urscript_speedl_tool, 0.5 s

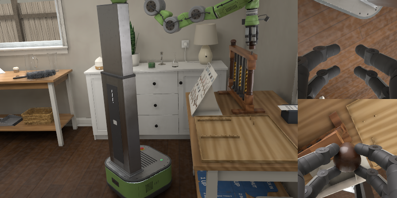R 576 200 1533, 6 100 -3, -51 0 -86, 20, tips 19 -18 145, 18 18 145, -18 17 145, -18 -18 146. L -278 796 2163, -26 93 -24, -46 -34 -82, 20, tips 18 18 146, 18 -18 146, -18 -18 146, -18 18 146. Base. Camera 1402, -2 31 95, 100 5 0

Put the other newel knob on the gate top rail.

speedl(in_tool([-0.003, -0.073, 0.017, 0.01, -0.15, -0.26]), a=5) # right
rq_move(245) # right
set_thumb([0.000, 0.000, 0.000]) # right
set_index([0.000, 0.000, 0.000]) # right
set_middle([0.000, 0.000, 0.000]) # right
set_ring([0.000, 0.000, 0.000]) # right
speedl(in_tool([0.000, -0.001, 0.000, 0.00, 0.00, 0.00]), a=5) # left
rq_move(214) # left
set_thumb([0.000, 0.000, 0.000]) # left
set_index([0.000, 0.000, 0.000]) # left
set_middle([0.000, 0.000, 0.000]) # left
set_ring([0.000, 0.000, 0.000]) # left
set_base([0.000, 0.000, 0.000])
